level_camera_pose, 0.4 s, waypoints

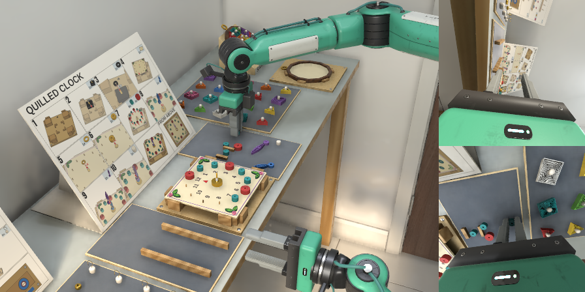R 25 748 1207, -1 100 0, 42 0 91, 13. L 44 709 736, -91 -1 41, 0 -100 -1, 44. Base. Camera 768, -1 55 83, 100 3 0
R506687552499600500542500591013 L511677434409499541500400499044 B500500500

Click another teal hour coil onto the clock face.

R506676549499600499541501591000 L511677434409500542500400500044
